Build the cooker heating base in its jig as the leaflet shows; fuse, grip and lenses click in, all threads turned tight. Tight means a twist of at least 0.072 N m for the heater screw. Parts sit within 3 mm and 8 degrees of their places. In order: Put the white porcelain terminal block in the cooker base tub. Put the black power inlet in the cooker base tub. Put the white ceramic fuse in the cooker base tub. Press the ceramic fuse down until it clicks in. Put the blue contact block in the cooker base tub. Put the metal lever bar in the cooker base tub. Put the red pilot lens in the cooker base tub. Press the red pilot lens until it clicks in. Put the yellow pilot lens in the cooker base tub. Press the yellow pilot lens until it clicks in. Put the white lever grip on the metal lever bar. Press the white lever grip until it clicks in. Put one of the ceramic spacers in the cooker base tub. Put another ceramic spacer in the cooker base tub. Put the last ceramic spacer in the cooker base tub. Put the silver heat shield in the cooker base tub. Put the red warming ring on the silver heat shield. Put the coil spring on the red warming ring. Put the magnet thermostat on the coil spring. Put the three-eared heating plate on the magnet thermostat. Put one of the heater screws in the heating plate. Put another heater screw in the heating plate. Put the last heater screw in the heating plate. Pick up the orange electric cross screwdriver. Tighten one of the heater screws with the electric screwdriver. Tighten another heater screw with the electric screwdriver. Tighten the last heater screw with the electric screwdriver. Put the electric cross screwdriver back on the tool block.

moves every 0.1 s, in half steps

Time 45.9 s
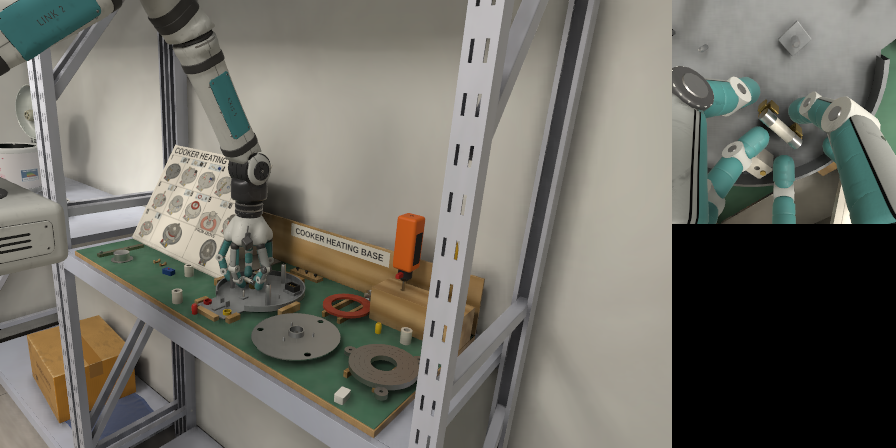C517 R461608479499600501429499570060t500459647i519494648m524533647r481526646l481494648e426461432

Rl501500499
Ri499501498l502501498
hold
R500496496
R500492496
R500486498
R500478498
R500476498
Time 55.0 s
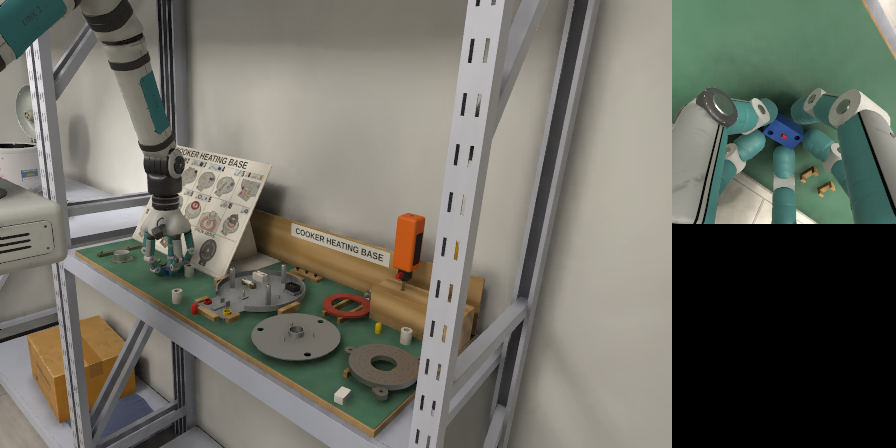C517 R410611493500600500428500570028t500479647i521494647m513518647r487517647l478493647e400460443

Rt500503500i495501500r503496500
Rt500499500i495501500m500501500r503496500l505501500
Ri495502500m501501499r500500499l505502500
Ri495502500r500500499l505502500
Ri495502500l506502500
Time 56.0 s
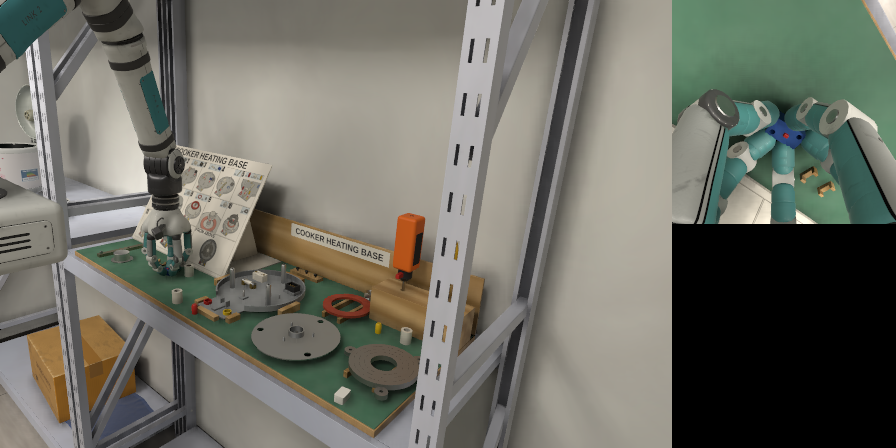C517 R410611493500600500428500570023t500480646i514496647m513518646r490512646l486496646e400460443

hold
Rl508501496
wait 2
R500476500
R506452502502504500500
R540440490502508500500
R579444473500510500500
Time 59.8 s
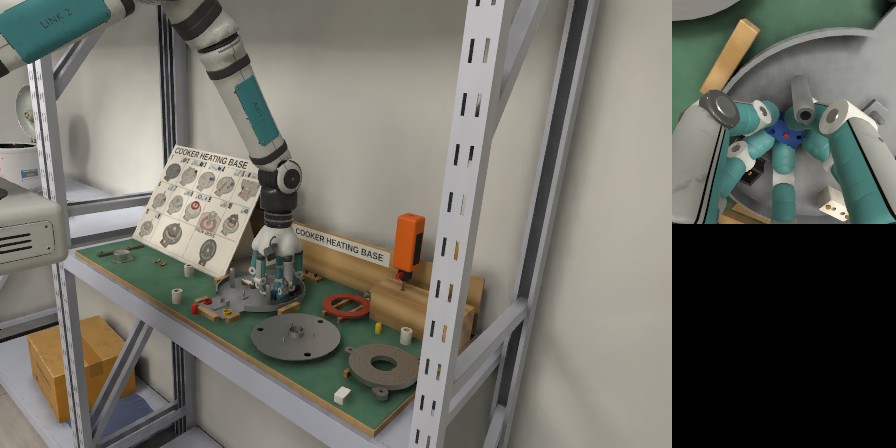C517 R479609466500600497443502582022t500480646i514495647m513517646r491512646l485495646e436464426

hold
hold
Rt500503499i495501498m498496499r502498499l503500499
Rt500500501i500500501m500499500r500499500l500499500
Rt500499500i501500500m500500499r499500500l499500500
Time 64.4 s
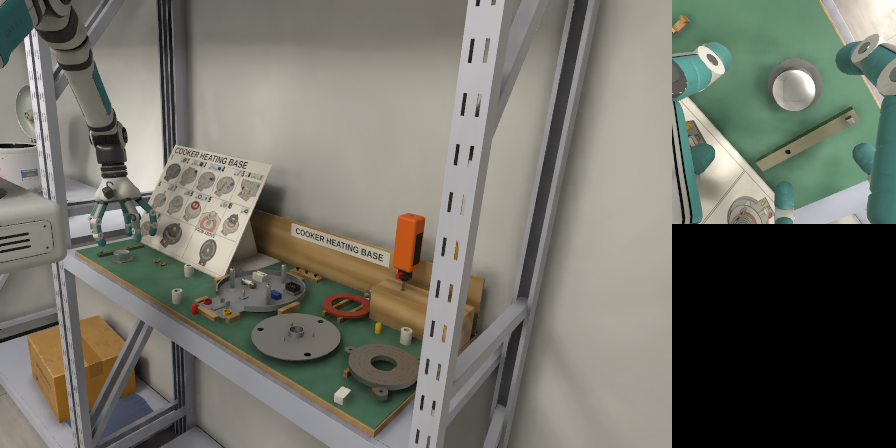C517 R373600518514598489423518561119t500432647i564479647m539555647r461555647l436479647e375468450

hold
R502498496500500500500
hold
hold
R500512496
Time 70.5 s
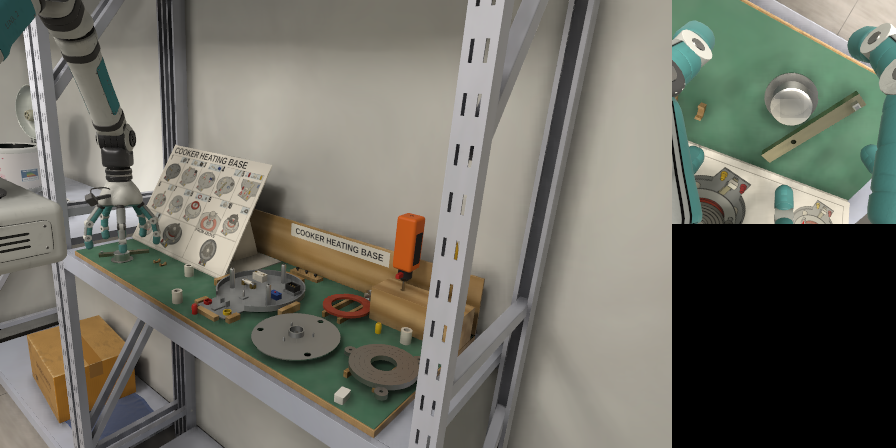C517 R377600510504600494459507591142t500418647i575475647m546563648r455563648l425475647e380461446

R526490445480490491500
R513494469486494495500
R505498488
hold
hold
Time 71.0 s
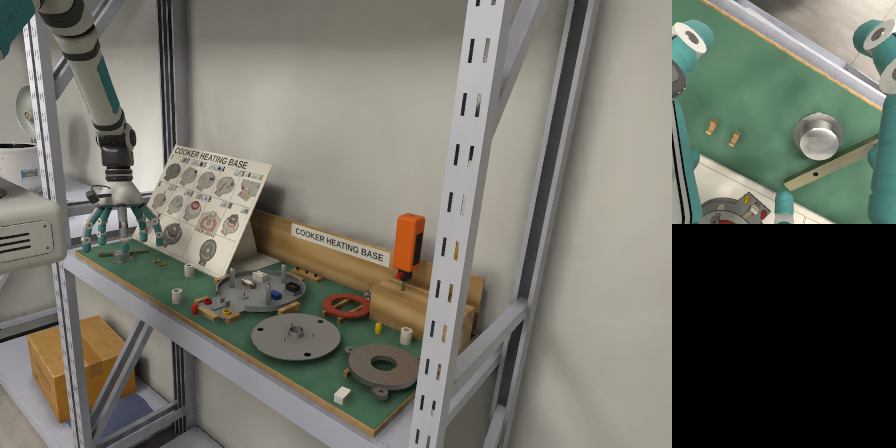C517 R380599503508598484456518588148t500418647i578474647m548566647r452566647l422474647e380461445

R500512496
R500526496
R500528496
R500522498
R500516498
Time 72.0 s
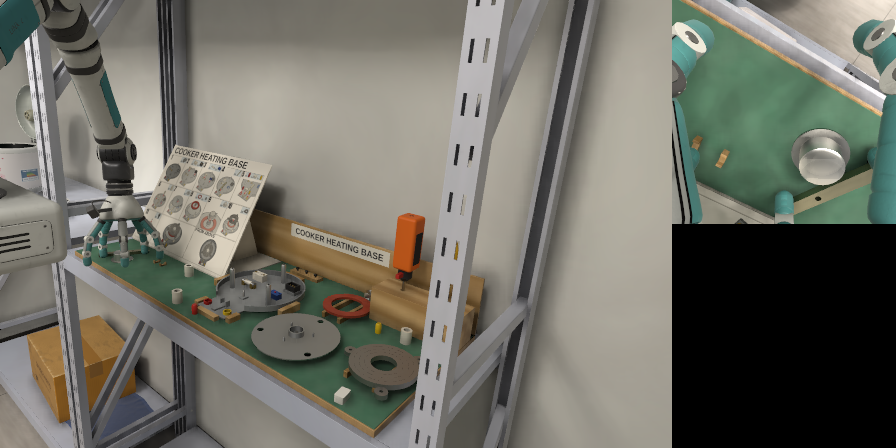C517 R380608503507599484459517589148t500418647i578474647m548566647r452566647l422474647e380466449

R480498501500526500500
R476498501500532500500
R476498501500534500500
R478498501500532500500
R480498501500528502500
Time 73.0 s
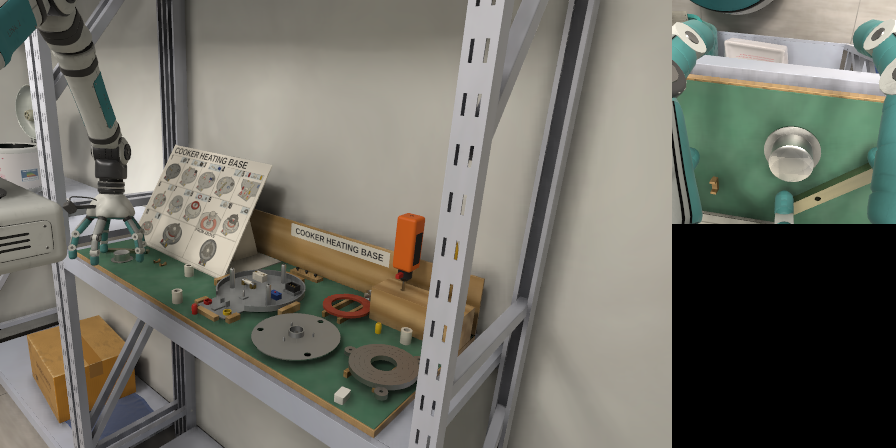C517 R371608504501599483496517598148t500418647i578474647m548566647r452566647l422474647e377467450

R502480496
R500468496
R500460496
R500458498
R500472496
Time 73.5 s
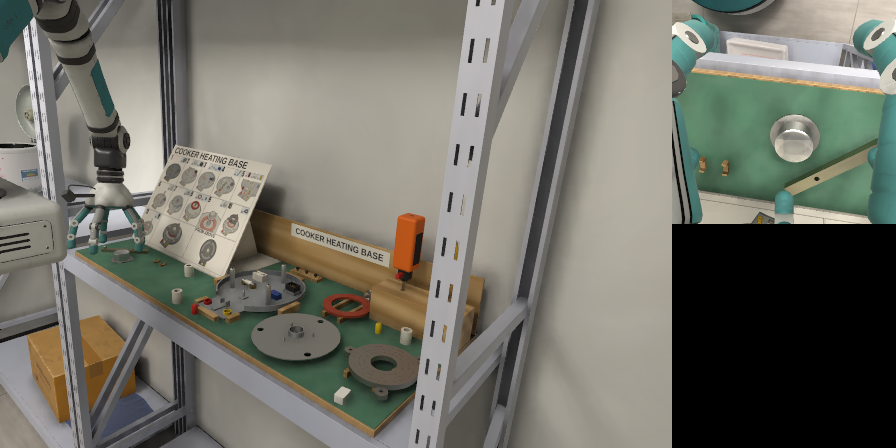C517 R371600504501599483496517599148t500418647i578474647m548566647r452566647l422474647e378462447

hold
hold
hold
R485504525514500501500t500504500i497501500m498498500r501498500l503501500
R472510555528500501500t500508500i494502500m496495500r503495500l506502500
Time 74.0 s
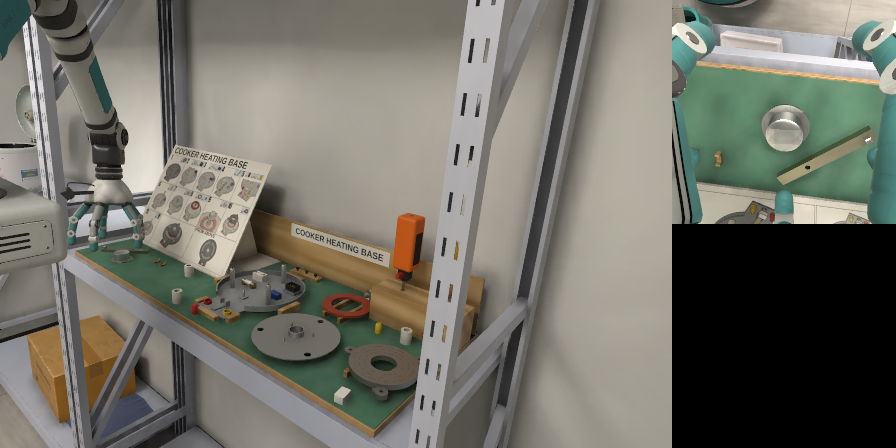C517 R369600509501599490496510599144t500420647i576475647m547564647r453565647l424475647e377462446

R481512579532500501500t500510500i491503500m494493500r505492500l509503500
R500510588528500503500t500509500i490503500m494492500r506491500l510503500
R514506581522500503500t500507500i490504500m493491500r507491500l510504500
R517504559516500501500t500505500i490504500m493491500r507491500l510504500
R511500530t500505500i490504500m493491500r507491500l510504500
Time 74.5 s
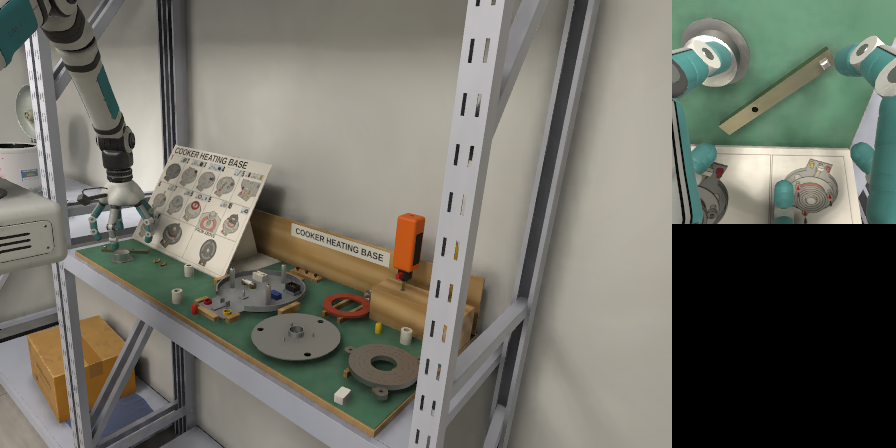C517 R370603529500600509496491599114t500432647i561480647m537552647r462552647l438480647e377468450

R502498508504500500500t500506500i489503500m494491500r507491500l511503500
R500496498t500507500i489503500m494491500r507491500l511503500
Rt500508500i495501500m497496500r503496500l509503500
Rt500508500i495502500m497496500r503496500l505502500
R500498496t500508500i496501500m498497500r502497500l503501500
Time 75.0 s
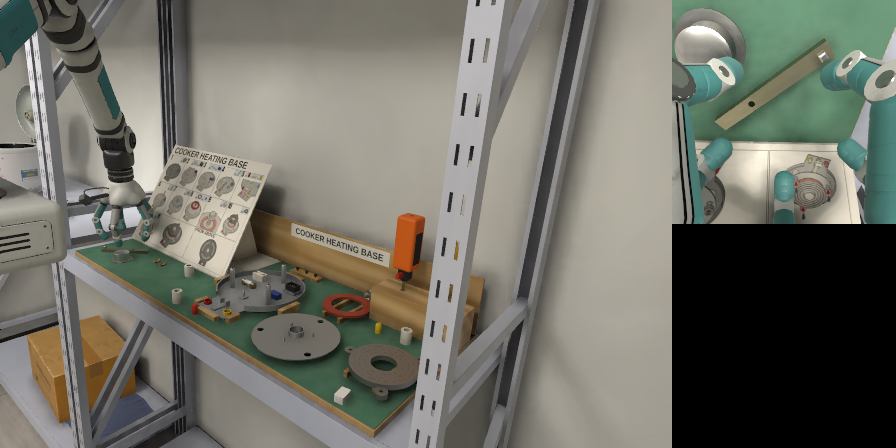C517 R370602529500599510496490599092t500444647i550484647m531543647r469542647l451484647e378468451

Rt500505500
Rt500505500
R500498496t500505499i492503498m495493498r505493498l509503498
Rt500501500i500501500m500499500r500499500l501500500
Rt500501500i501500500r499501500
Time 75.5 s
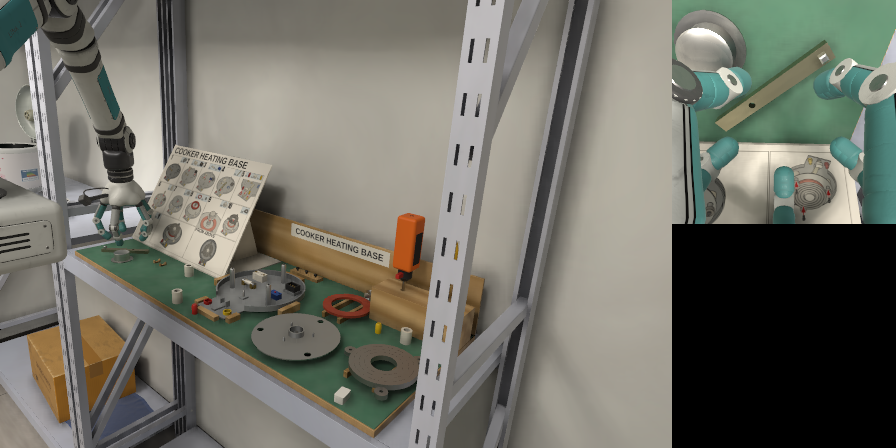C517 R370603529500599510496490599080t500450646i545486646m528538646r472538646l455486646e378468451

hold
Rt500476500i521493500m494493503r506493503l479493500
Rt500477500i521493500m494493503r505493503l479493500
Rt500467495i519494499m494492502r505493503l480494499
Rt500469491i511496499m492489500r505492502l488496499
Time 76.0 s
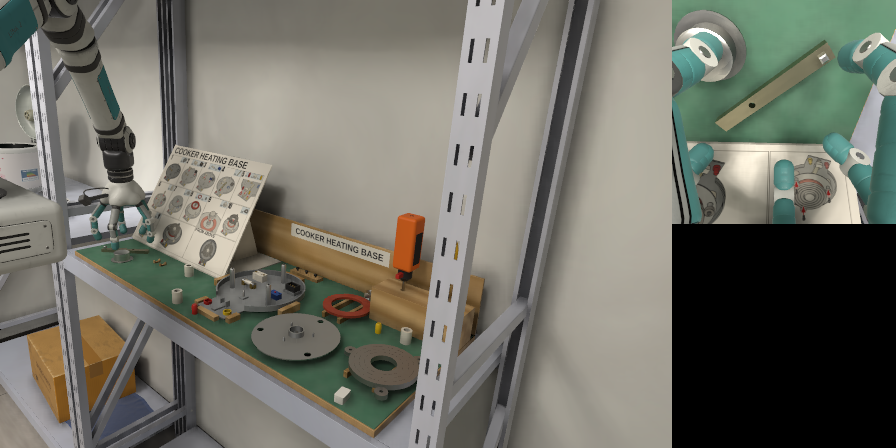C517 R370602529500599510496490599092t500419645i567478647m523532650r476533650l432478647e378468451

Rt500474492m491488499r506491501
Rt500482493m491488498r508490500l497499500
Rt500487495m493490497r509488498
Rt500489495r509488497
Rt500490495r508489496
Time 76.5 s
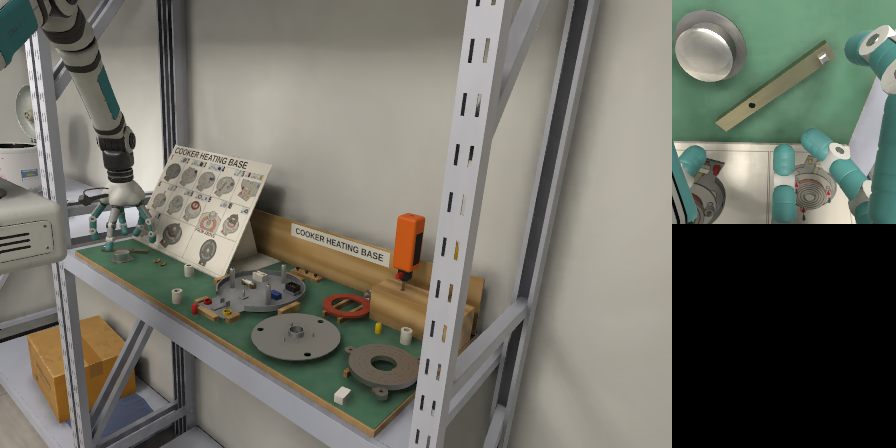C517 R370603529500599510496490599086t500390634i571477646m513517647r488517649l428477647e378468451

Rt500490494
Rt500491493
Rt500491492
hold
R500504498
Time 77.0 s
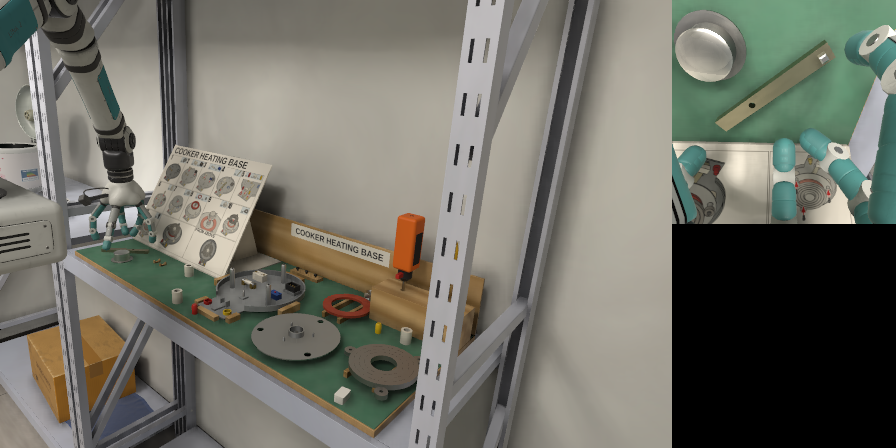C517 R370603529500599510496490599089t500378626i571477646m512517647r491512647l428477647e378468451

R500514500500498500500t500496496
R500524502
R500528500t500497497
R500526498
R500524498
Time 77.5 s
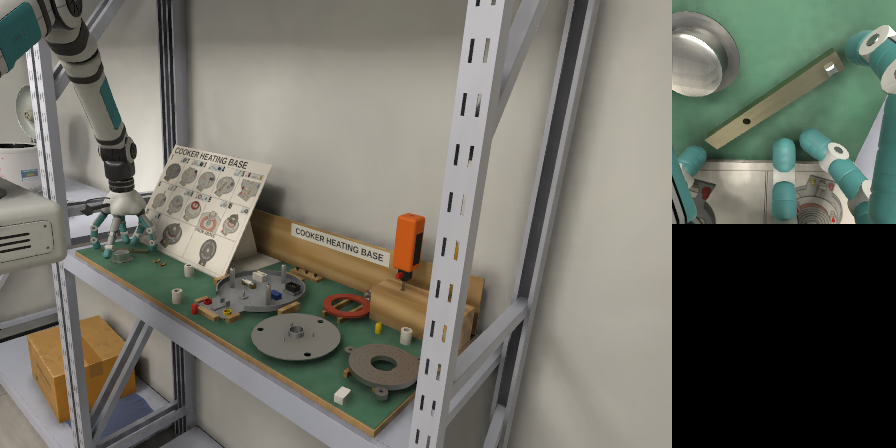C517 R370610530499599510495490599092t500374622i571477646m512517647r491512647l428477647e377472453

R500516498
R500506498
R500506496i501501501
hold
Ri501502501
Ri488506501l511504501
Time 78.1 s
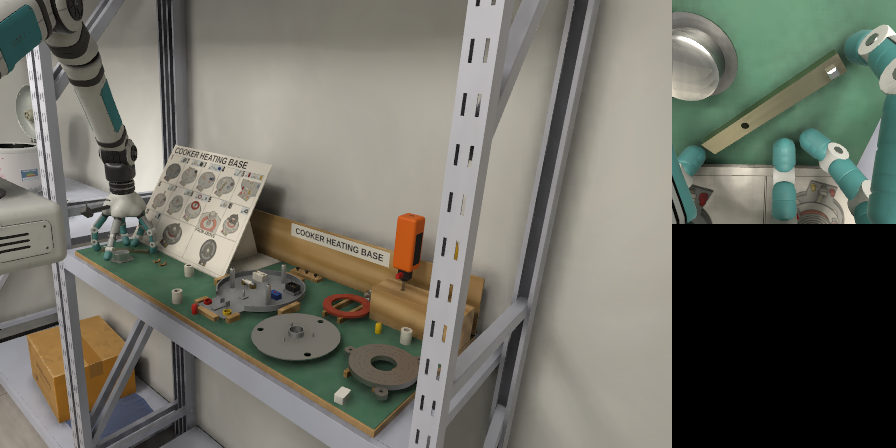C517 R370610530499600510495490599092t500374622i571477647m512517647r491512647l428476646e377474454

hold
hold
Ri491503501l509503501
Ri494502501l506502501
Ri496502501l505502501
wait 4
R500504496
R500502496
R500500498
hold
Ri495503501l505502501
R502498496i493504501l507503501
Ri492504500
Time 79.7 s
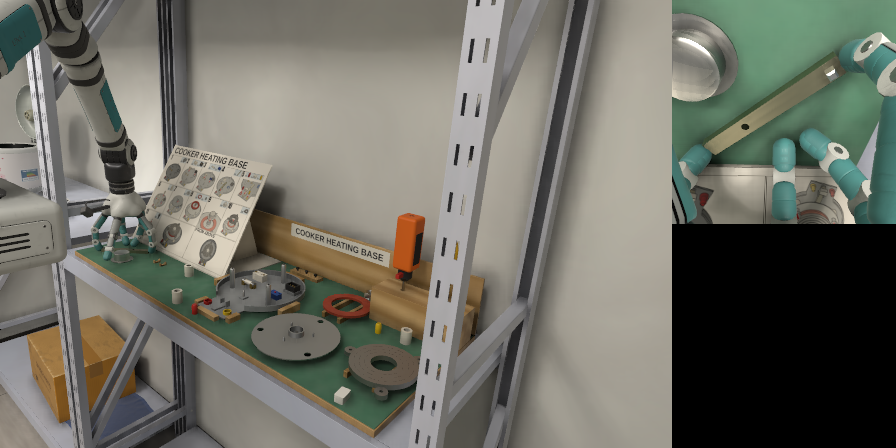C517 R370610530499600510495490599092t500374622i566480647m512517647r491512647l433479647e377473454

Ri492503500l507502500
R500498498i491502500l507502500
R500494498
R500488498
R500486496
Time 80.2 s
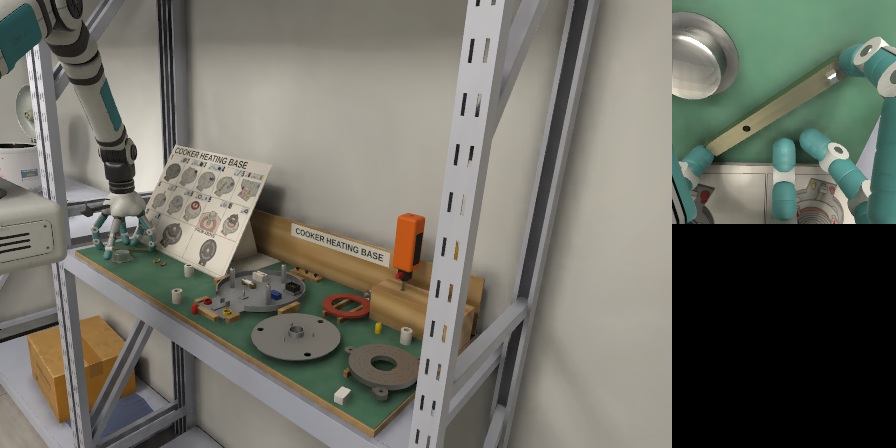C517 R370609530499599510495490599092t500374622i565482647m512517647r491512647l433480647e377473453

R500490496
hold
hold
R504478492500496500500
R515458485500492500500
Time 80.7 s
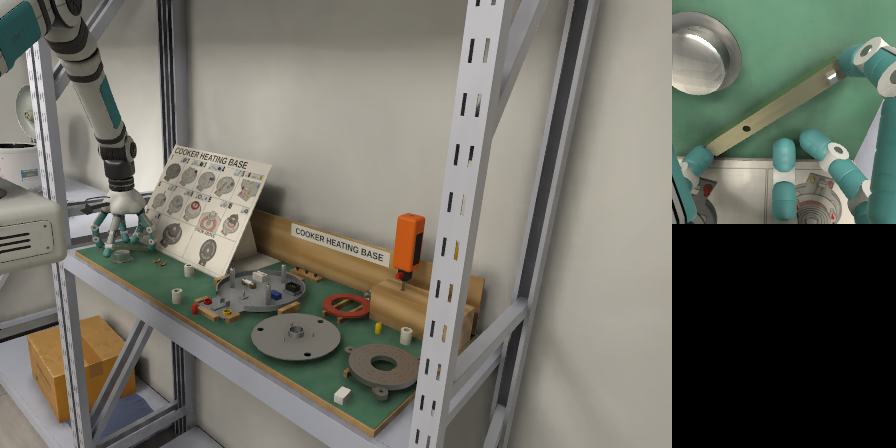C517 R370607529499599510494490599092t500374622i565482647m512517647r491512647l433480647e378471452

R542448466500482500500
R566454445500476500500
R585462434500474500500
R589470430498474500500
R591478428498474500500
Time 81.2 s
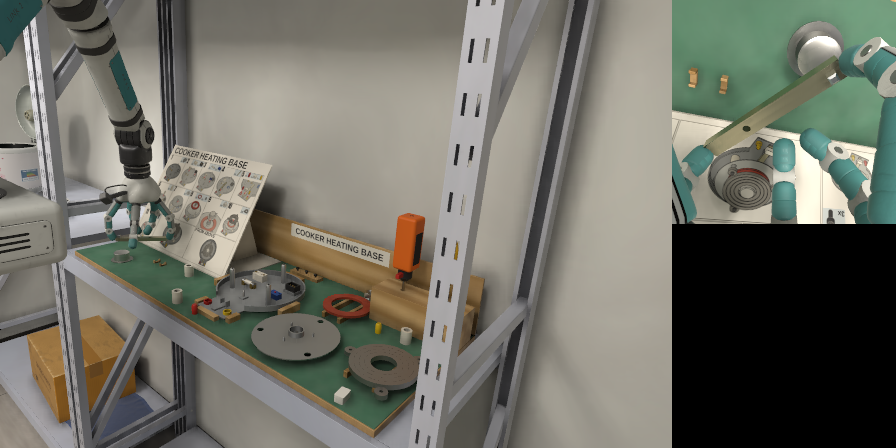C517 R388596516497599510474490596092t500374622i565482647m512517647r491512647l433480647e387457442

R591484428500474500500
R591486428500474498500
R591488426498476498500
R593490428498476500500
R593492428500476500500
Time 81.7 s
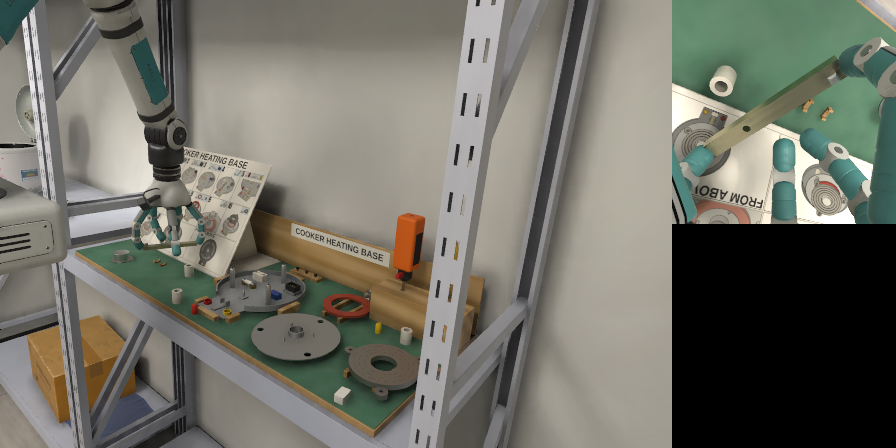C517 R412593496495599509452490587092t500374622i565482647m512517647r491512647l433480647e400449432

R593494428500478500500
R591498426500478498500
R591502428500476498500
R591506428498476500500
R591510428498476500500
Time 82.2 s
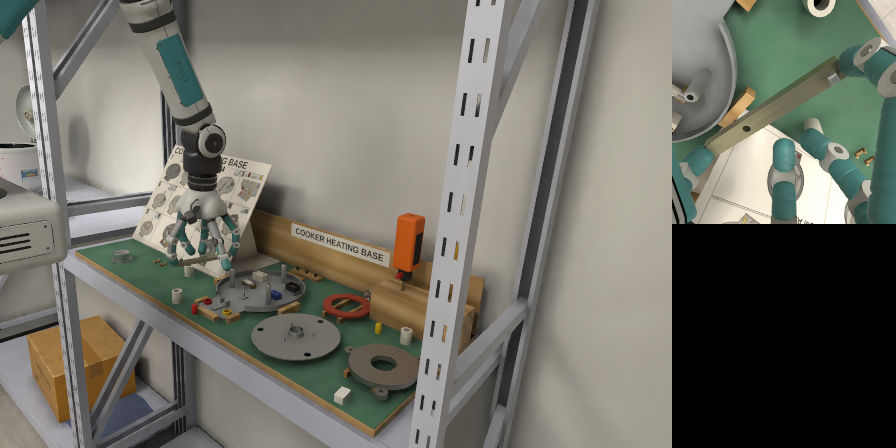C517 R437593477493599508434489575092t500374622i565482647m512517647r491512647l433480647e413446423

R587516430500478498500
R575526439500480498500
R560532451500482500500
R535536472
R513534489500496498500
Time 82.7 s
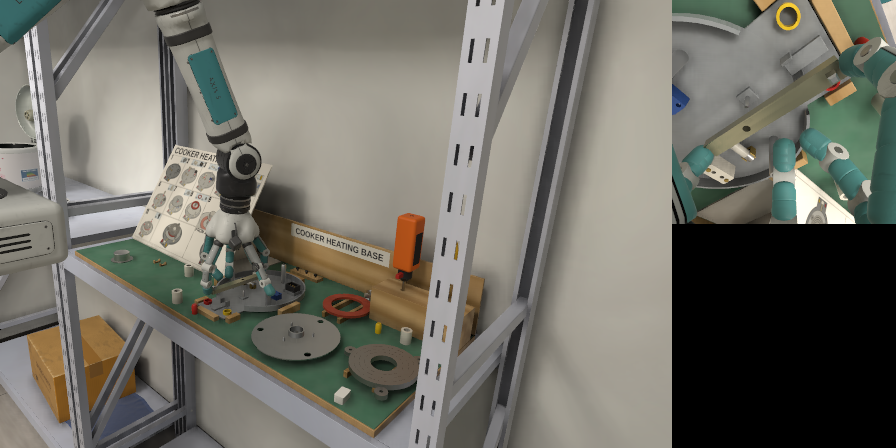C517 R455601462491599507423489563092t500374622i565482647m512517647r491512647l433480647e425451420

R500520498
hold
R498498498
hold
hold
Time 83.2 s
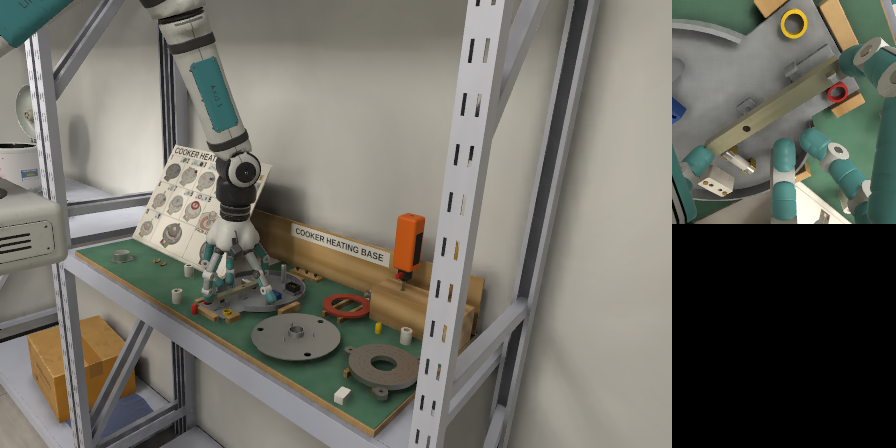C517 R455604462492599507422490562092t500374622i565482647m512517647r491512647l433480647e426452422

R502498494
R502500492498500498500
R500502494
R498504498
R500504498
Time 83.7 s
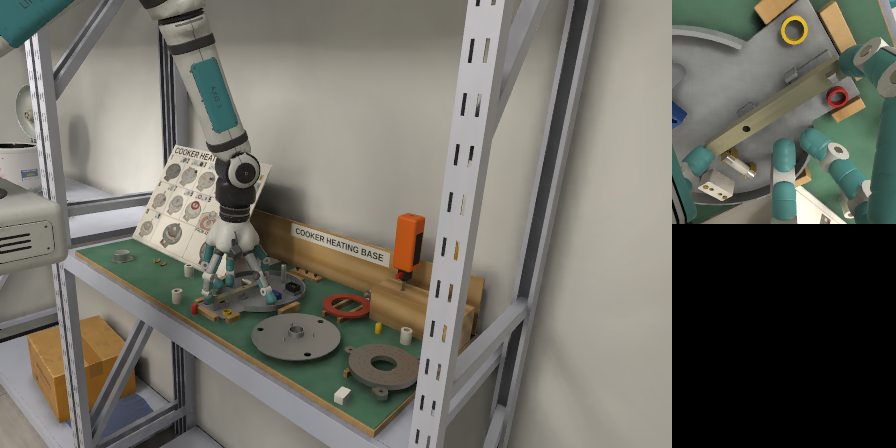C517 R455604462493600506422491562092t500374622i565482647m512517647r491512647l433480647e426453422

R500504498
R500504498
R500504498
R500506496
R500506496
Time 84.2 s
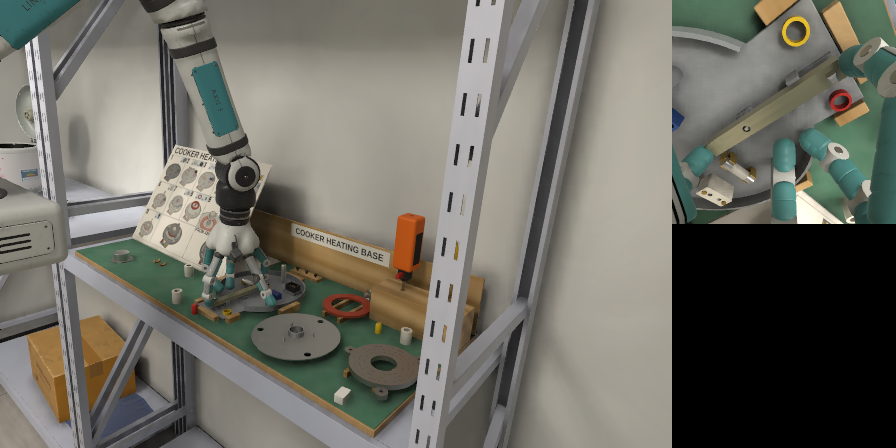C517 R455606462493600506422491562092t500374622i565482647m512517647r491512647l433480647e427454423

hold
R500500498
hold
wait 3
Ri508497499l494498500
Ri511497498
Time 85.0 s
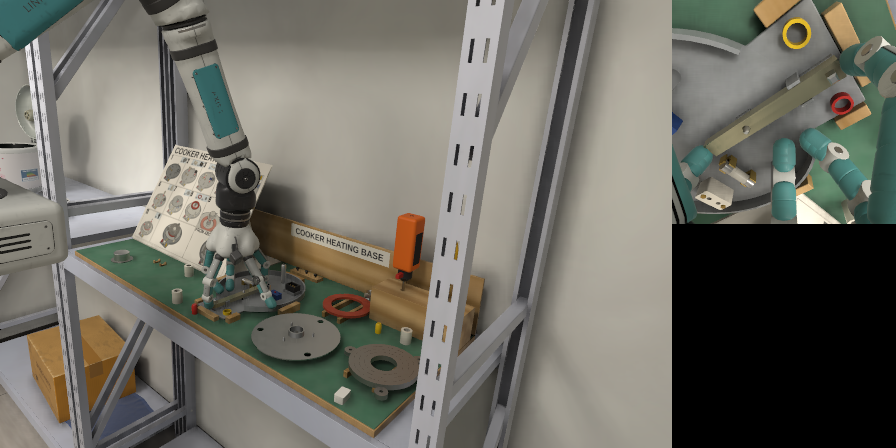C517 R455607462493600506422491562092t500374622i567481647m512517647r491512647l431479647e427454423

Ri512496498l492498499
Ri506497499l497498499
Ri500498501l500499500
Ri497499501l502499500
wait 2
Ri498500500
hold
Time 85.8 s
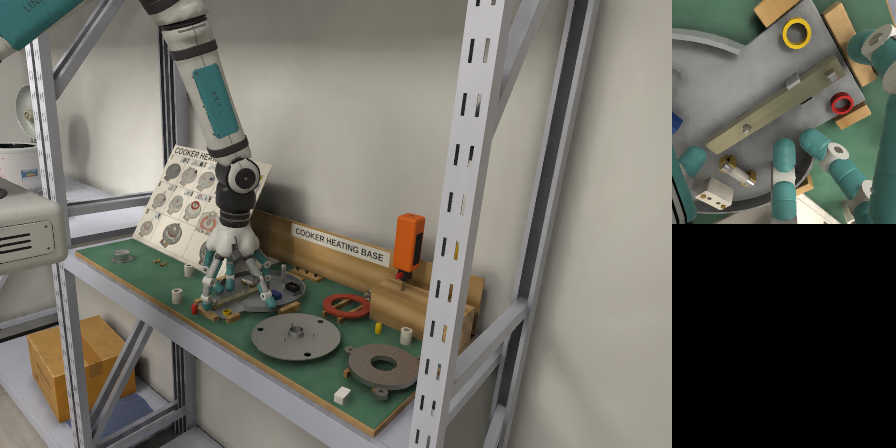C517 R455607462493600506422491562092t500374622i572477646m512517647r491512647l428477646e427454423

hold
R500494498t500502502
R500490498
R500480498
R500470496
R500462498
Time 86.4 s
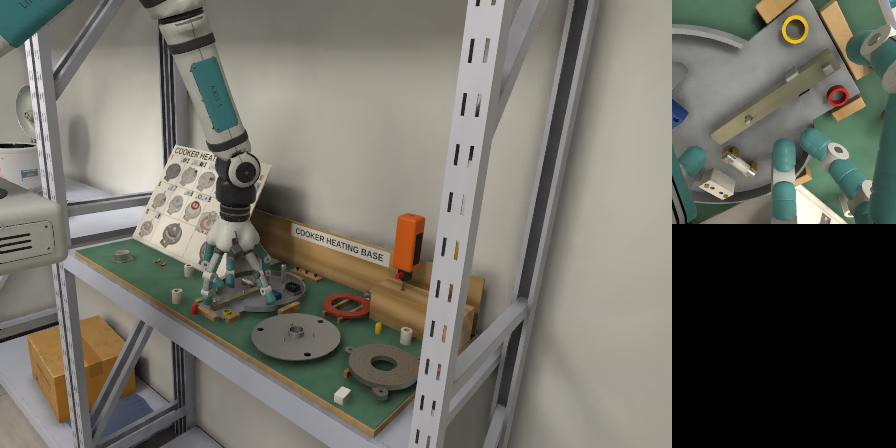C517 R455603462493600506422491562090t500377624i572477646m512517647r491512647l428477646e426452421

R498462498
R500474498
hold
hold
hold
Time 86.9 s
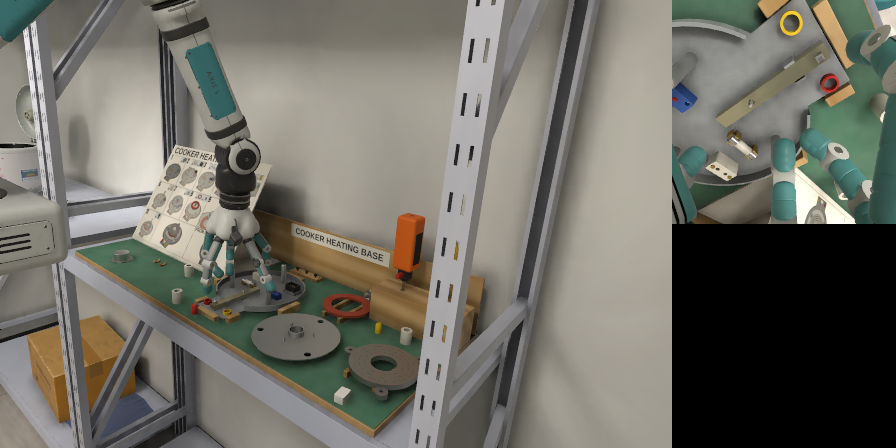C517 R455598462493600506422491562090t500377624i572477646m512517647r491512647l428477646e423449419

hold
hold
R489500487500480496500t500537522i495501500m521529501r480527502l505501500
R477504475500458494500t500540522i492502500m524533500r472538500l508502500
R466508460500442492500t500536515i490503500l510503500
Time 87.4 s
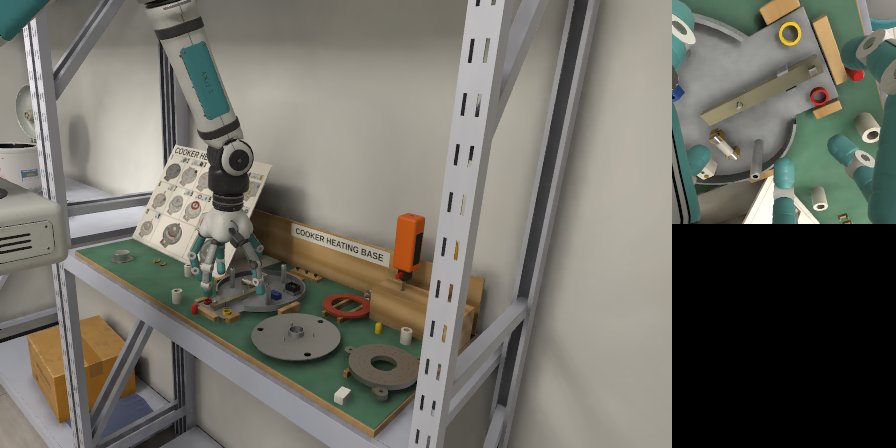C517 R452599458495600504411493545109t500411645i566478646m530541648r472538649l433478646e422448418

R458510452498434492500t500519503i494502500m510514498l506502500
R458510452498436492500t500513501i494502501l506502501
R464508456498444494500t500511501
R473506467496454496500t500511500l503501500
R483504479496466496500t500510500
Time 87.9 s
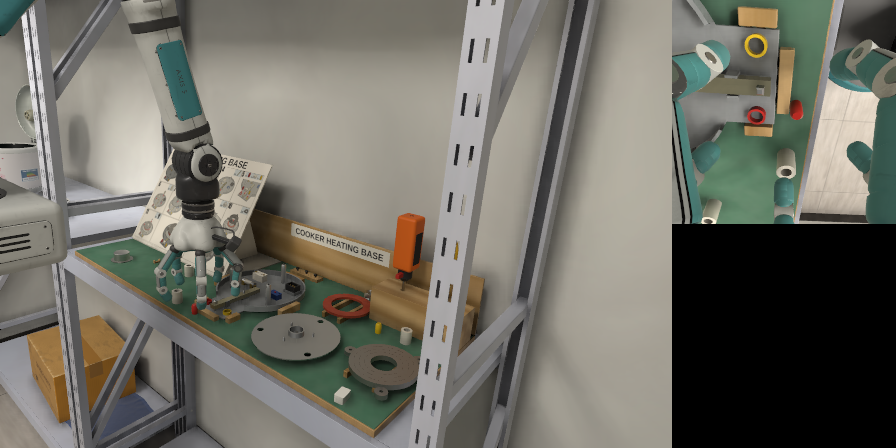C517 R442601448500600500400500494112t500432647i559481647m536550647r464550647l441481647e418445417

R490502490498480498500t500505500i497501500m498497500r502498500l503501500
R496498494500494500500t500510500i486505499m492489499r508489499l513504499
R500498496t500502500i501500500m500501500r500501500l499500500
Ri504499500l496499500
Rr496506500
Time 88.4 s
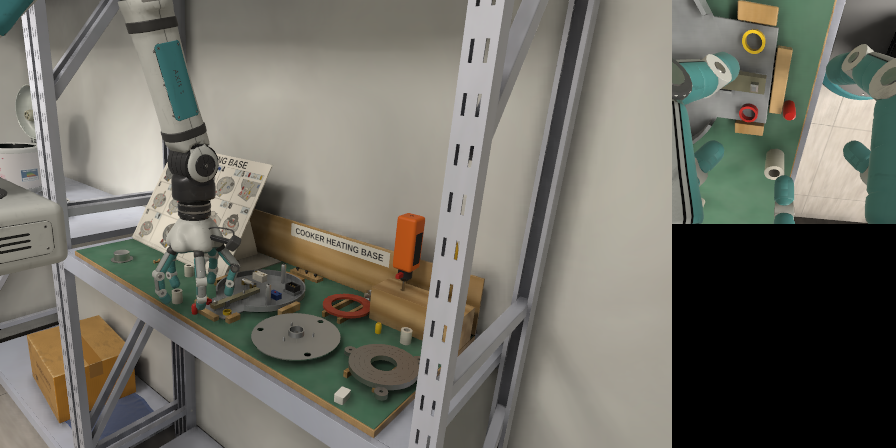C517 R442601447500600500401500489105t500438647i557481647m535549647r465549647l443481647e417445417

Rl497499500
Rm501501500
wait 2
Rt500491502i483506500m490485500r510486501l491497501
Rt500481499i491503504r505493504l480494497
Rt500468492i491503504m490486500r505493504l479493496
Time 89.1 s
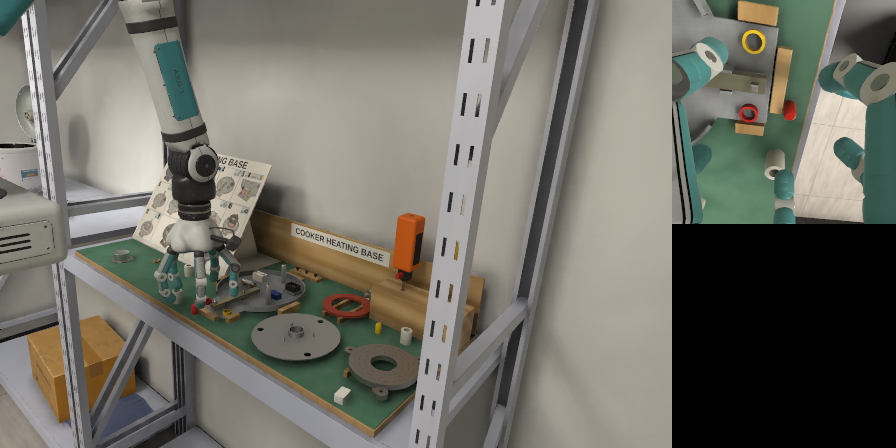C517 R442601447500600500401500489102t500424647i549484649m528538647r469543649l429477646e417445417

Rt500469489i490503502r506491502l479493494
Rt500477491i486504500m497496500r508488501l479493492
Rt500486494i485505499r509487500l483494493
Rt500490496i485505499r509487499l487496494
Rt500491495i485505498r510487497l490497495
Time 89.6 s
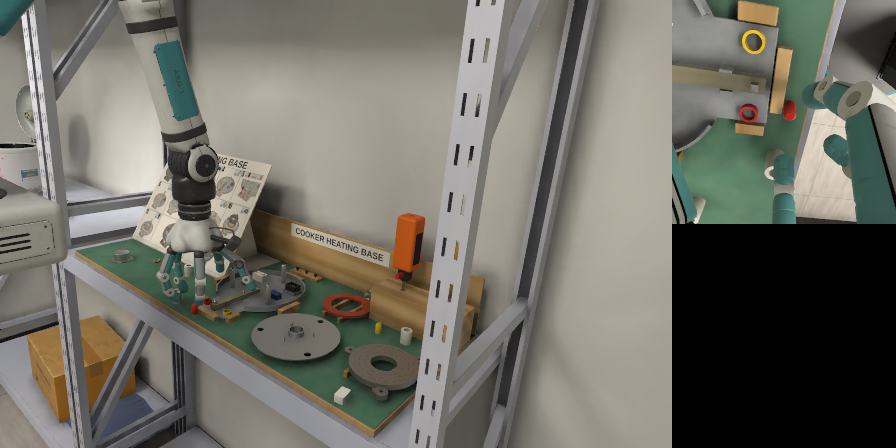C517 R442601447500600500401500489106t500391635i531490650m524533647r480527650l402468637e417445417

Rt500491495i485505497r510487496l492498496
Rt500491494i489504497r507490497l493498497
Rt500492494l494498497
Rt500493494i497501499l494498496
Rt500515512l495498497
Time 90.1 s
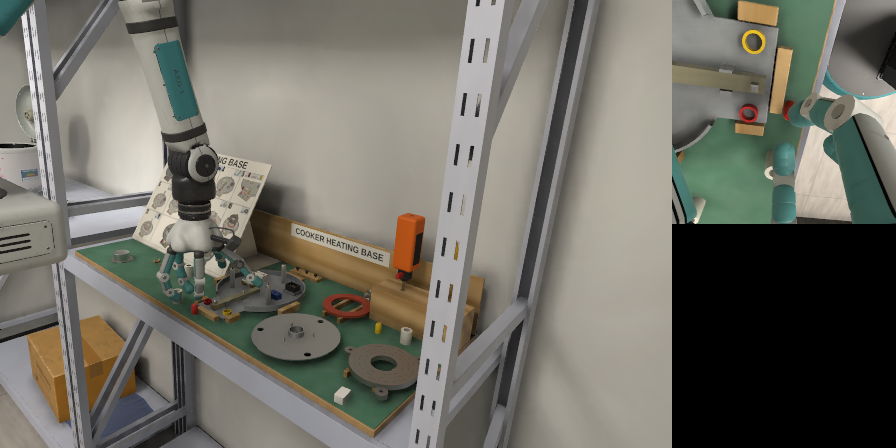C517 R442601447500600500401500489105t500379626i518494647m524533647r489515647l392465632e417445417

Rt500505504l496498497
Rt500495495
hold
Rt500492493
hold
hold
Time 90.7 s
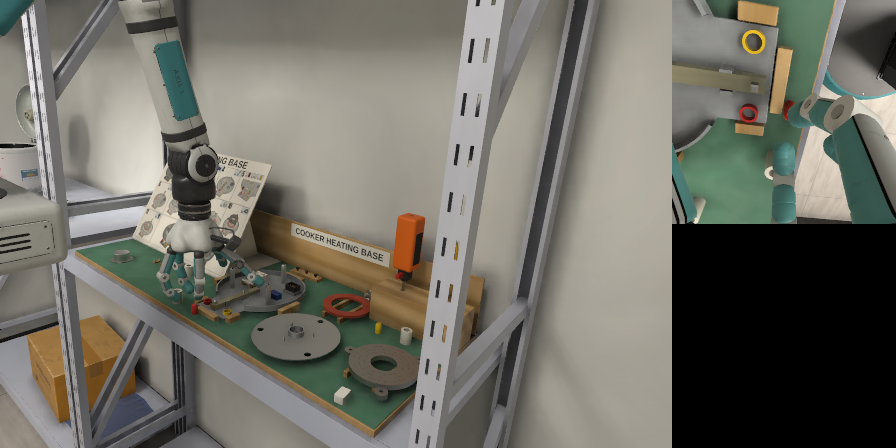C517 R442601447500600500401500489106t500376624i518495647m524533647r489515647l389464630e417445417

hold
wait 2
R498510498t500498498
R496522498
R498530498t500499499
R500528498t500501501
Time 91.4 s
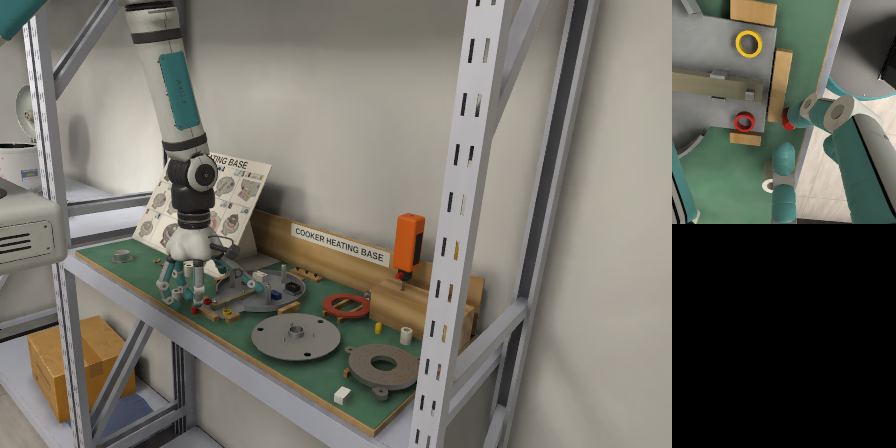C517 R441607447500600500401500489107t500375622i518495647m524533647r489515647l389464630e419447420

R500522496
R500514496
R500506498t500500499
Rt500499499
hold
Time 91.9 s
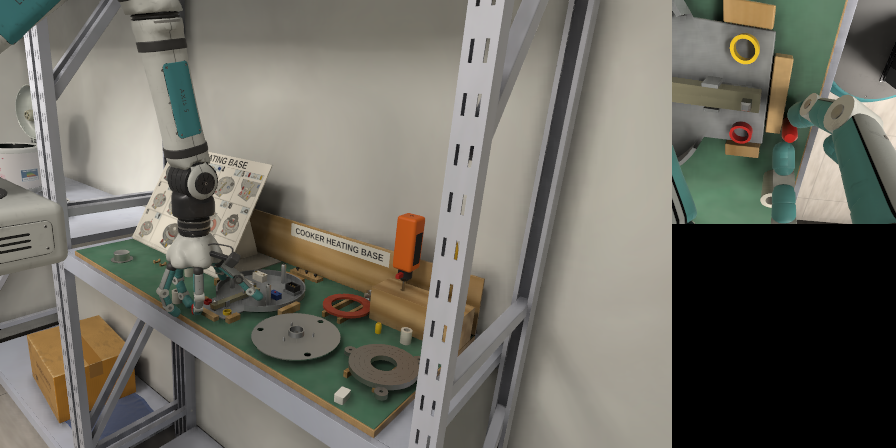C517 R441609447500600500401500489107t500376623i518495647m524533647r489515647l389464630e421450422

Rt500497497
Rt500499500i495501500r503496500
hold
Rt500501501r503496500
Ri495502500r503496500
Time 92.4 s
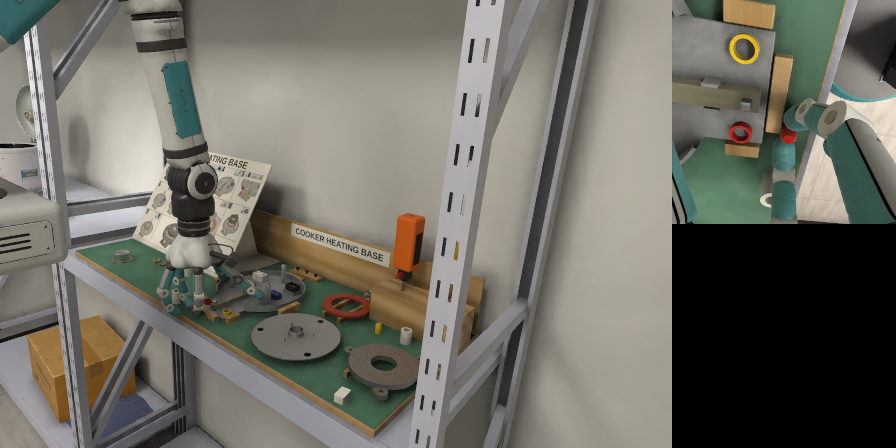C517 R441609447500600500401500489104t500375622i513495647m524533647r492511647l389464630e421450422

Ri495502500r503496500
hold
Rt500499499r503496499
Ri496502499r504497499
Ri495503499
Rr505496498
Rt500501501i492504497r506494497
hold
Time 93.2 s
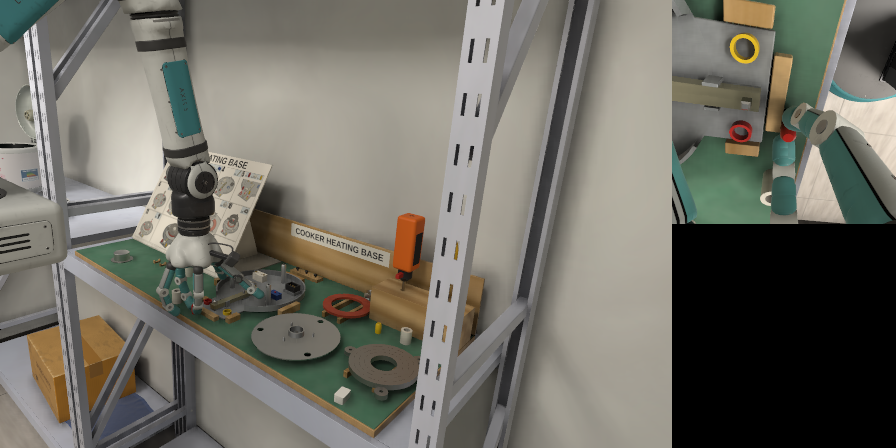C517 R441609447500600500401500489103t500375623i512496650m524533647r493510649l389464630e421450422

R500502498
R500498498
R500480498500504500500
R502458500500514500500
R506442508502538500500
R511440515500564500500
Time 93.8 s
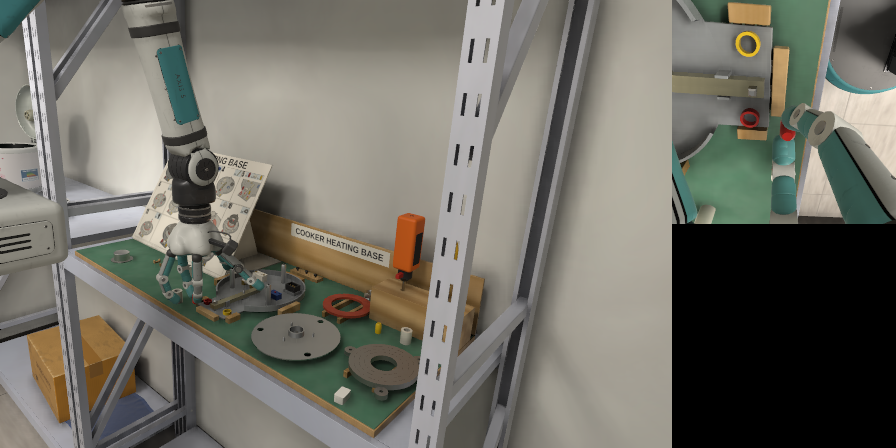C517 R442601448500600500400500503103t500376623i511495650m524533647r492510650l389464630e417445417

R515462521500578500500
R515488525500580500500
R513514523500574500500
R511528517500562500500
R508534508500542500500
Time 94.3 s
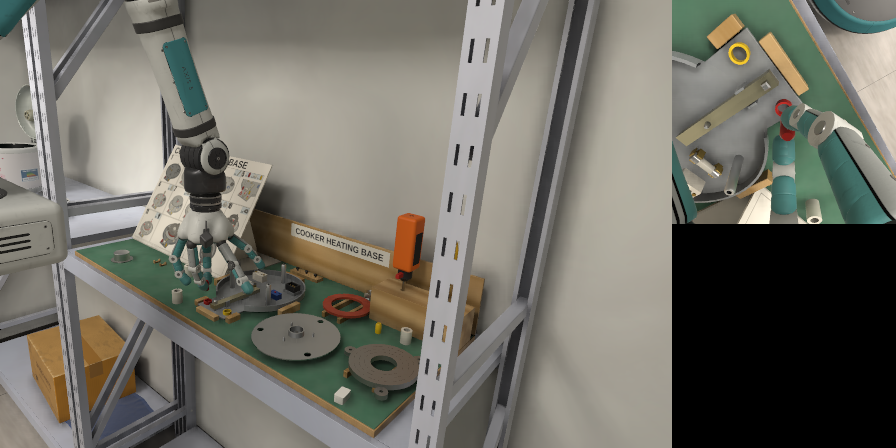C517 R445600454500600500424500565103t500376623i511495650m524533647r492510650l389464630e418446419

R504534504502526500500
R500522498502512500500
R500506498500504500500
R500498498
hold
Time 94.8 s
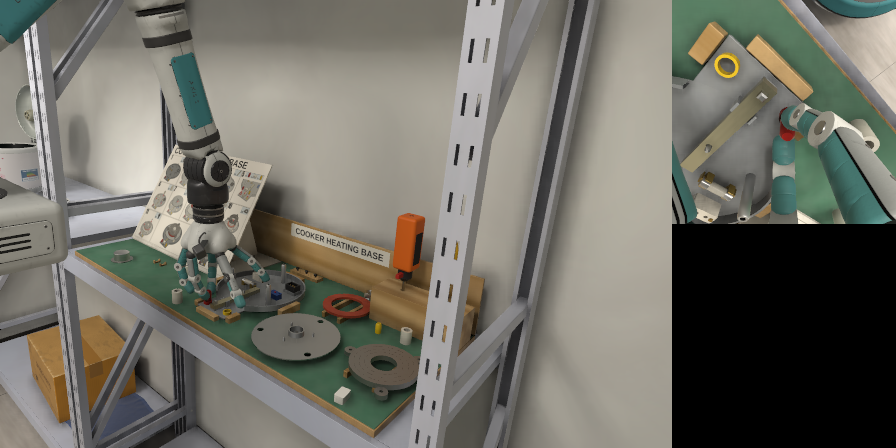C517 R446605455500600500433500574103t500376623i511495650m524533647r492510650l389464630e420449422

hold
R498498498498500496500
R498498500498500492500
R498500502498500494500
R498504498
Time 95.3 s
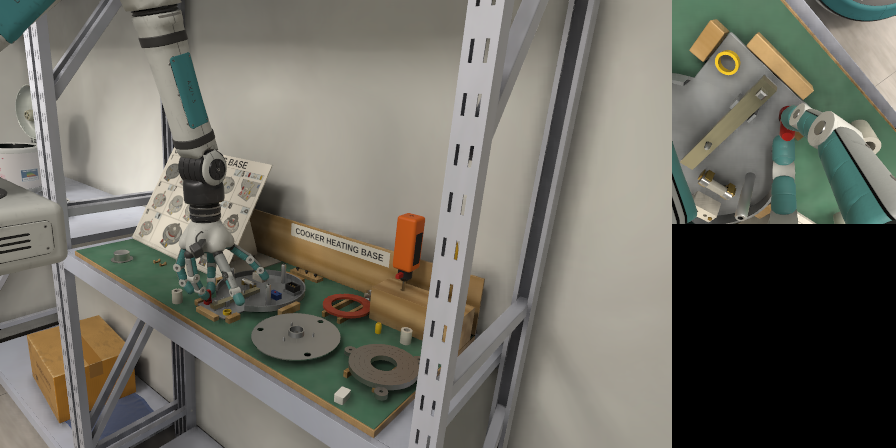C517 R446605456504600498433504574103t500376623i511495650m524533647r492510650l389464630e419449423

R500504498
R500504498
R500508496
R500510496
Rt500499499
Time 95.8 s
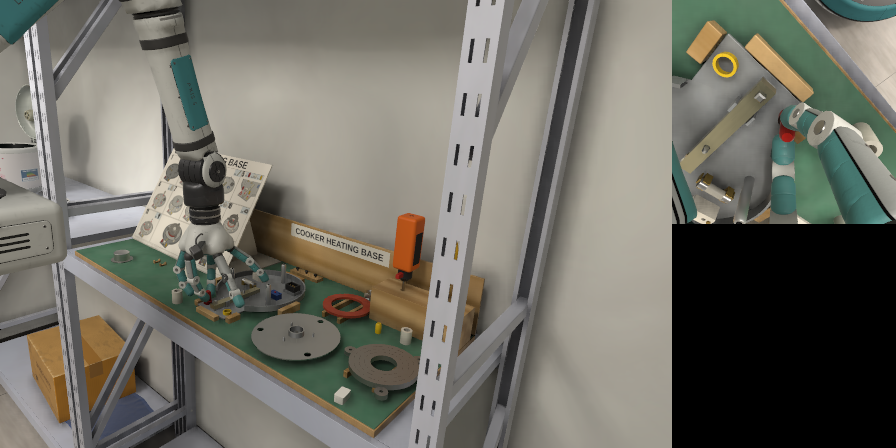C517 R446606455504600498433504574102t500376623i511495650m524533647r493509649l389464630e419450424

hold
hold
R500502498
R500498496500500498500r506496497
R500494496500500496500
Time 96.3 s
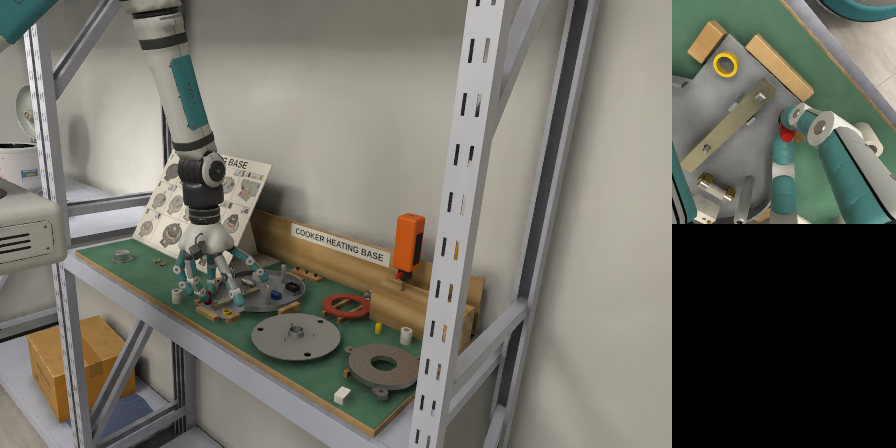C517 R446606455505600498433504574103t500375622i511495650m524533647r493509649l389464630e419450424

R498492496502500496500
hold
R500496496500500498500
hold
R500498498
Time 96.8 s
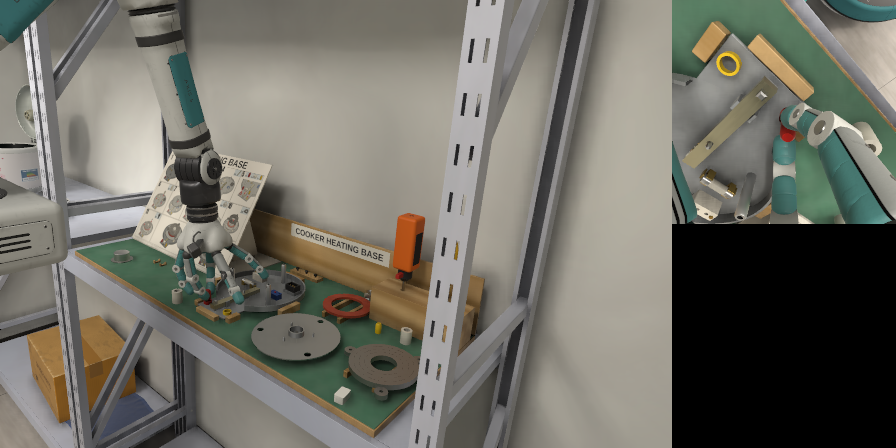C517 R446605455507600499433506574103t500375622i511495650m524533647r493510650l389464630e418449423

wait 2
R502500498
R502502498
R500504498
R500504496
R502504496
